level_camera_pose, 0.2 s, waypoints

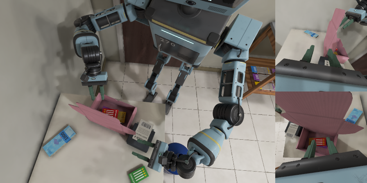R -177 704 316, 5 80 -60, -100 2 -6, 36. L 16 729 88, -88 30 37, 39 -1 92, 46. Base. Camera 921, 2 90 44, 100 -2 0
R456676329505580440400502494036 L504682272412530537539499592046 B500500500

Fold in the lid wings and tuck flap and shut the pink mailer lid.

R459668326515579440402503478036
